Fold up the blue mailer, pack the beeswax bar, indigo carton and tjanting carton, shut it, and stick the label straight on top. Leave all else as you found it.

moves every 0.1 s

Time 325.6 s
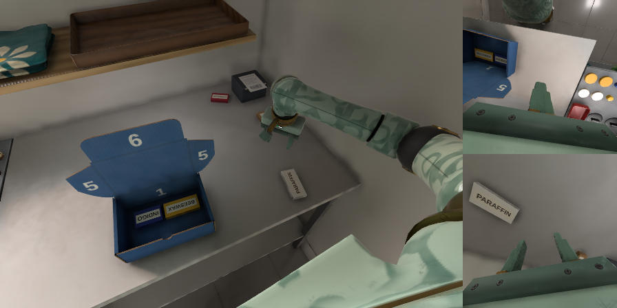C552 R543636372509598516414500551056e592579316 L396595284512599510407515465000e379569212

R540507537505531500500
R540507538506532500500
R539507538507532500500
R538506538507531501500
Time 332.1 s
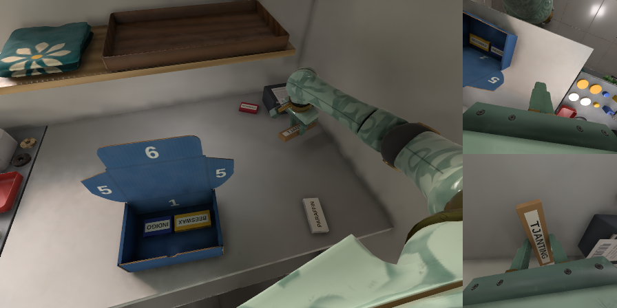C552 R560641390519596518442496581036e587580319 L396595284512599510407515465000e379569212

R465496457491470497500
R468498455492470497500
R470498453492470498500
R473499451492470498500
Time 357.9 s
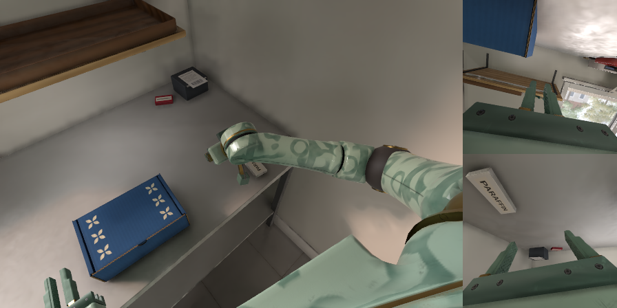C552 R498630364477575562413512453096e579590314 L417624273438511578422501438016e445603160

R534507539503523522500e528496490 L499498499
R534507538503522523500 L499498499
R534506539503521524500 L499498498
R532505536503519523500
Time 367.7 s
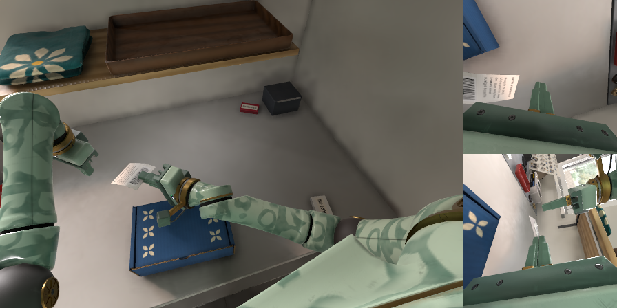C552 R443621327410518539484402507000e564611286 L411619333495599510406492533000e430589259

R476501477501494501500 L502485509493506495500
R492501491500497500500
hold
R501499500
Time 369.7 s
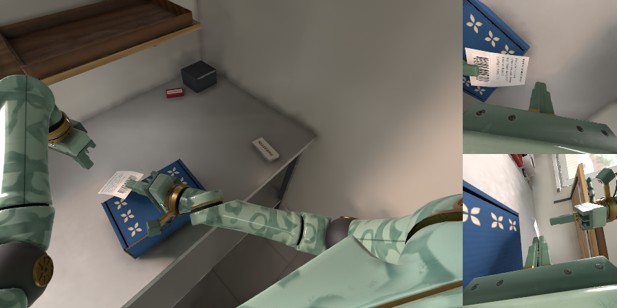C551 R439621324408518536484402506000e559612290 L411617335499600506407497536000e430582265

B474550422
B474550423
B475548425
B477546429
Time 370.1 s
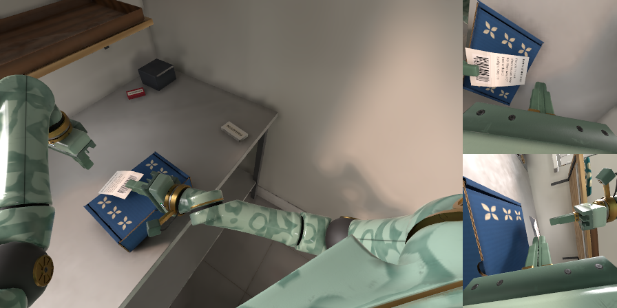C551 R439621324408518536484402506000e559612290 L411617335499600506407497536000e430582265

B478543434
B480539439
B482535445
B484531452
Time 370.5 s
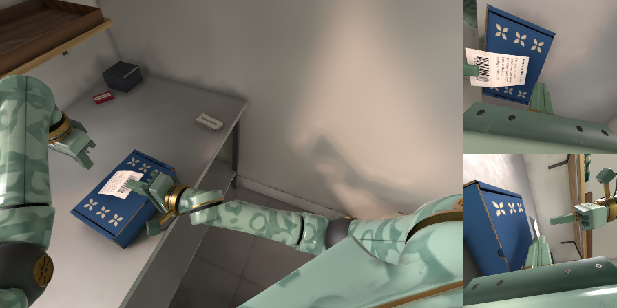C551 R439621324408518536484402506000e560612286 L411617335499600506407497536000e430582265

B486525460
B489520468
B492514477
B495508486
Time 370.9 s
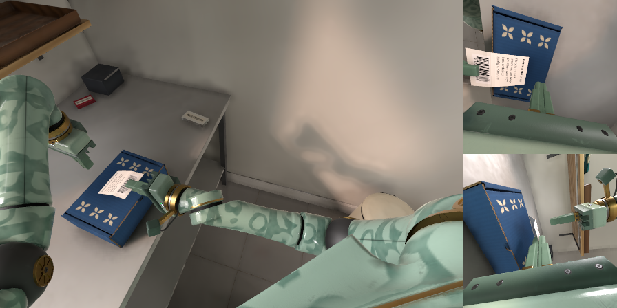C551 R439621324408518536484402506000e560612286 L411617335499600506407497536000e430582265

hold
hold
hold
hold
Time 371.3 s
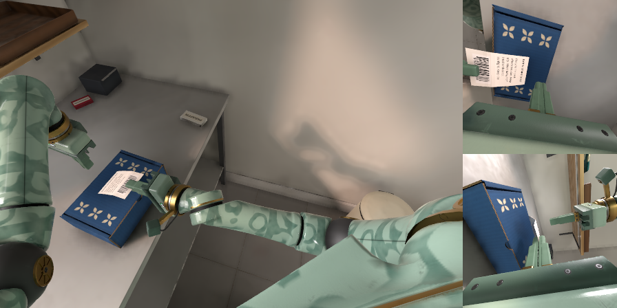C552 R439622323408518536484402506000e560612286 L411617335499600506407497536000e430582264

R491513504 L502507499
R483526508 L504515498
R482527508 L504521498
R487519505 L504521498
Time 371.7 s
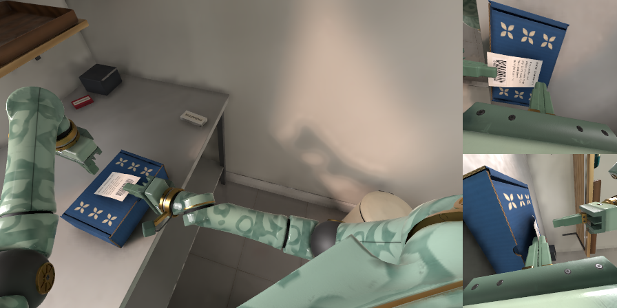C552 R434630326408518536484402506000e553612284 L413622334499600506407497536000e430584263

R492511503 L505524498
R496507502 L505527498
R498504501 L503525498
L501519499
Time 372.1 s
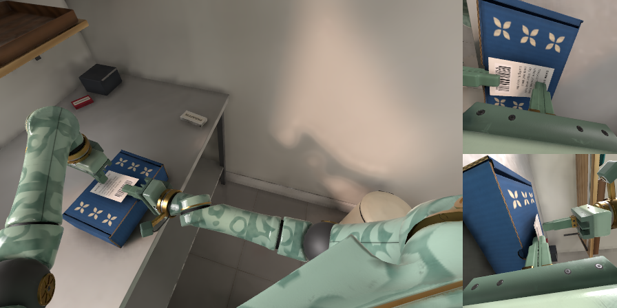C552 R431633327408518536484402506000e549612284 L414634334499600506407497536000e430587260

L500514500
L500511500
L500507499
R501500499500500500510
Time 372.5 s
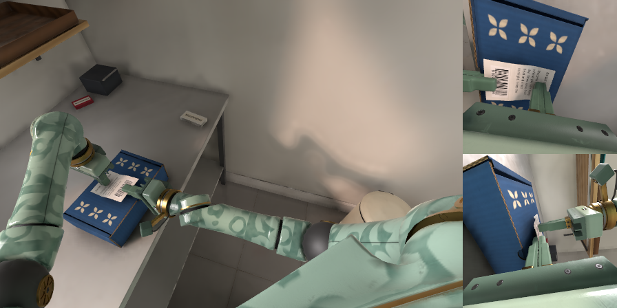C551 R431633327408518536483402506000e549612284 L414636334499600506407496536000e429587260

L500506499500500500500
hold
hold
R500500500
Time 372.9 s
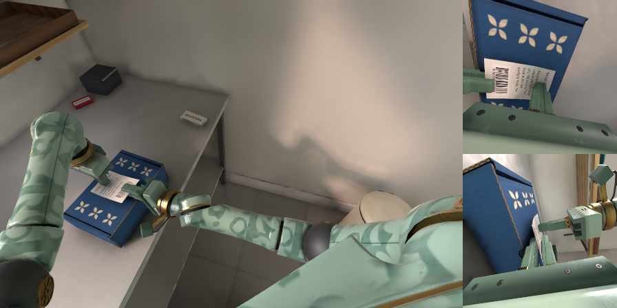C551 R431633327408518536483402506010e549612284 L414636334498600506407496536000e429587260

R506498498
R513497495 L501505499
R520496493 L504498498
R524495491 L511490495500500500528
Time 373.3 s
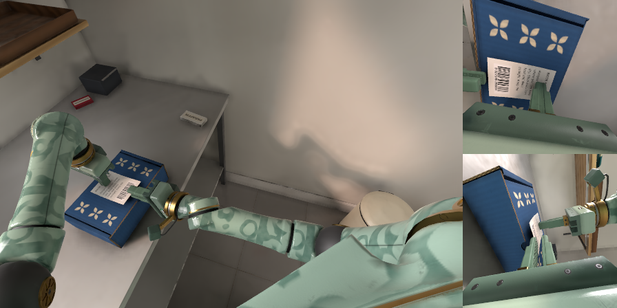C552 R438632324408518536483402506010e555613282 L415636333499600506407496536000e430588259

R525490490 L526488490
R522486490 L537492485
R514490494 L530502487
L516509493
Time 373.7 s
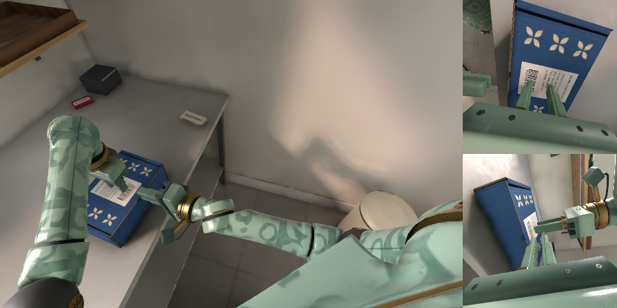C551 R445628322408518536483402506010e564613281 L426633329498600507407496536028e437594256

L506512498
L502511499
L500506499
L500505499
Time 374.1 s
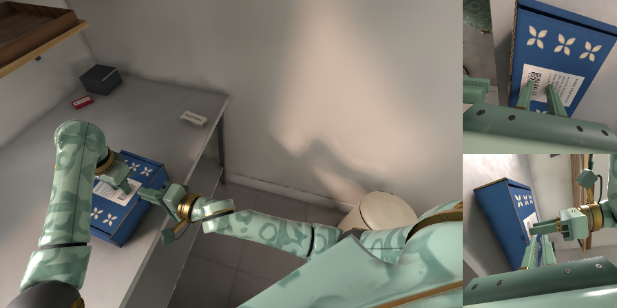C551 R445628322408518536483402506010e564613281 L427637329498600507407496536028e438595255

hold
hold
R508485515 L498485500
R518471530500500500540 L495466501500500500540
R525467539500500500540e526477545 L490453504500500500540
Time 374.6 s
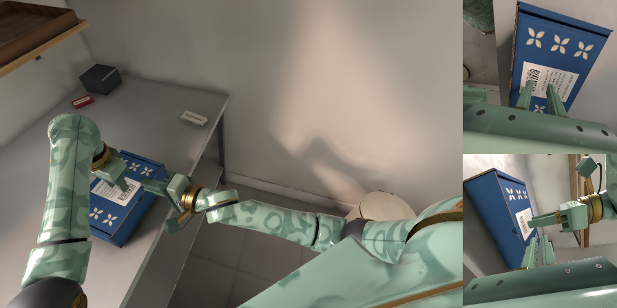C552 R449622327408518536484402506015e569610287 L427630329499600506407497536029e440594256

R526473541500500500540e526473544 L485454504500500500540
R526476543500500500524 L477457505
R524478541 L471462507
R516486526 L466467508
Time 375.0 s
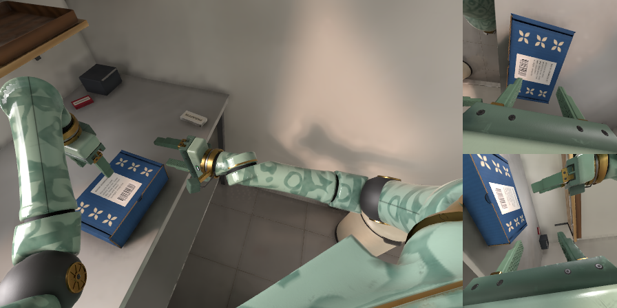C552 R459612345408518536484402506070e579598304 L418613331499600506407497536069e439585264

R506495510 L465472508
L476483505
hold
hold
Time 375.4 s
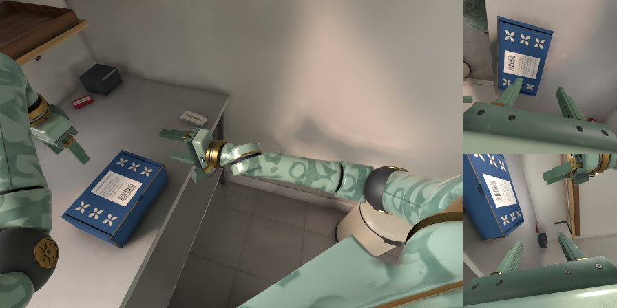C552 R461611348408518536484402506070e580596306 L408605334499600506407497537069e433578268

hold
R500499499
hold
L501500499
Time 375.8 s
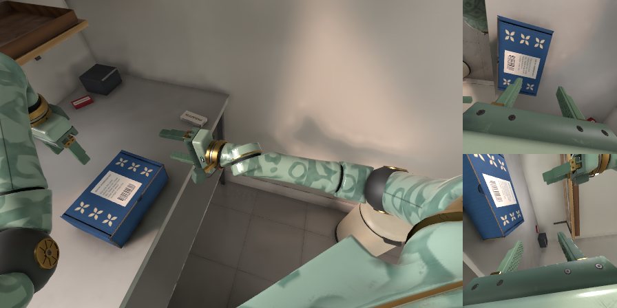C552 R461611348408518536484402506070e580596306 L408605334499600506407497536069e433578268

hold
hold
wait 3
L500499499
hold
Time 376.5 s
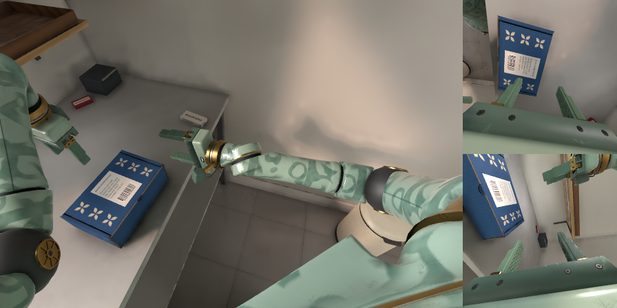C552 R461611348408518536484402506070e580597306 L408605333499600506407497536069e433578268

hold
hold
hold
hold
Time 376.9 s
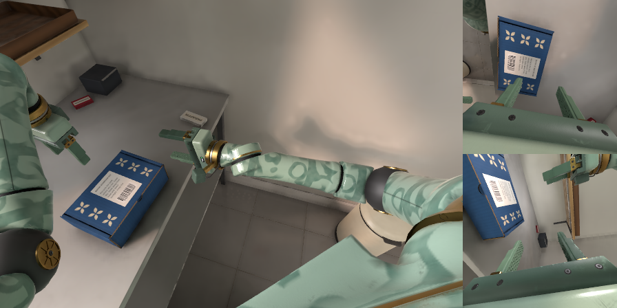C552 R461611348408518536484402506070e580597306 L408605333499600506407497536069e433578268

hold
hold
hold
hold
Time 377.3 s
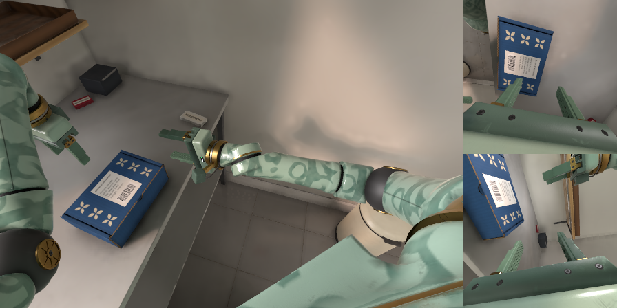C552 R461611348408518536484402506070e580597306 L408605333499600506407497536069e433578268

done
